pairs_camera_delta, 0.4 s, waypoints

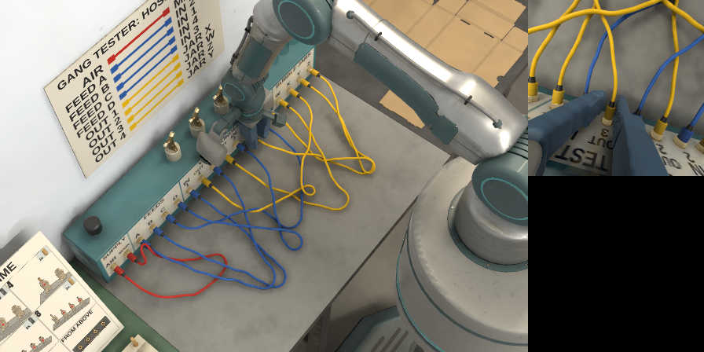R -25 -80 1731, 6 46 88, -63 70 -33, 18. Camera 1502, -3 -50 -87

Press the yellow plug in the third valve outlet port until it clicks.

position x=+11 y=-24 z=-23 rotation rx=+0.0 ry=+0.1 rz=+0.0 grip=+4
